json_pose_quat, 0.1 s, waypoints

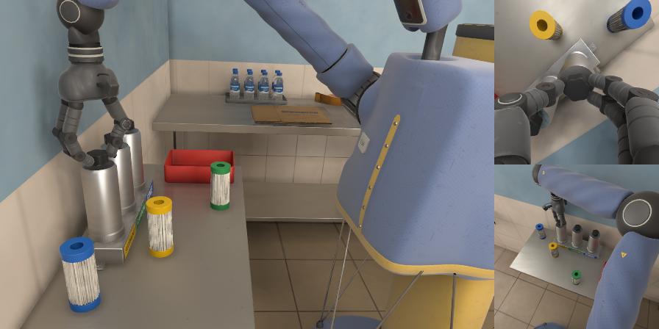R 787 77 234, 0 0 -100, 76 65 0, 34, tips 0 -29 177, 15 27 178, -15 27 178. Base. Camera 583 807 511, -13 -91 -39, -99 12 5
{"arm": {"position": [0.787, 0.077, 0.234], "rotation": [0.002, 0.417, 0.909, 0.000], "gripper": 0.034, "thumb": [0.000, -0.029, 0.177], "index": [0.015, 0.027, 0.178], "middle": [-0.015, 0.027, 0.178]}, "base": [0.000, 0.000, 0.000]}

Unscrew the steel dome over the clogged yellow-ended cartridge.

{"arm": {"position": [0.787, 0.078, 0.235], "rotation": [-0.001, 0.416, 0.909, -0.005], "gripper": 0.016, "thumb": [0.000, -0.009, 0.169], "index": [0.015, 0.015, 0.173], "middle": [-0.015, 0.015, 0.173]}, "base": [0.000, 0.001, 0.001]}
